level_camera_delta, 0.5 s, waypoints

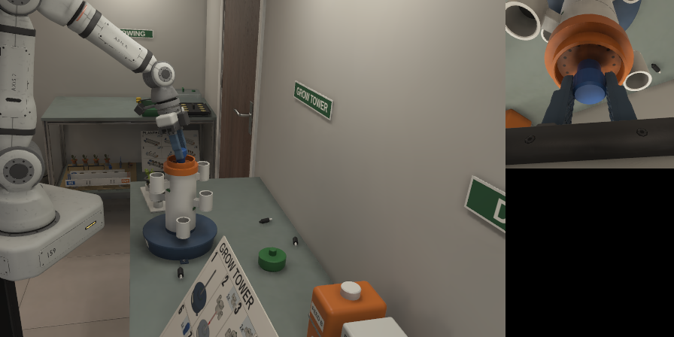R -177 417 1184, 28 96 -5, 16 1 99, 30. Base. Camera 1509, 2 36 93, 100 -6 0

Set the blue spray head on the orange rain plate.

R501502501501545500493
